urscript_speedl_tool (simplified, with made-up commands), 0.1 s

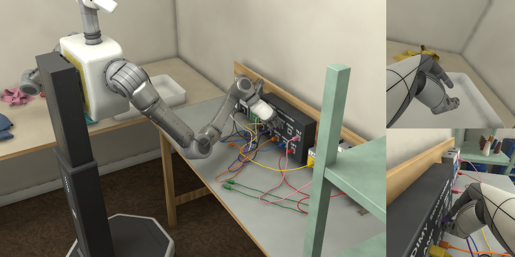R 329 961 1591, 49 85 21, 39 0 -92, 1, tips 16 37 135, 19 60 136, 7 49 68, -12 47 60. L -364 936 2119, 82 51 27, 31 0 -95, 13, tips 15 -30 134, 16 -71 135, 7 -47 80, -11 -43 71. Base. Camera 1916, -2 52 86, 100 4 0

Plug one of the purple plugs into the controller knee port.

right: speedl(in_tool([0.000, 0.000, 0.000, 0.00, 0.00, 0.00]), a=5)
right: rq_move(255)
right: set_thumb([0.000, 0.031, -0.030])
right: set_index([0.003, -0.041, -0.031])
right: set_middle([0.000, 0.000, 0.000])
right: set_ring([0.000, 0.000, 0.000])
left: speedl(in_tool([-0.001, 0.000, -0.004, 0.00, 0.00, 0.00]), a=5)
left: rq_move(223)
left: set_thumb([0.000, 0.000, 0.000])
left: set_index([0.000, 0.000, 0.000])
left: set_middle([0.000, 0.000, 0.000])
left: set_ring([0.000, 0.000, 0.000])
set_base([0.000, 0.000, 0.00])
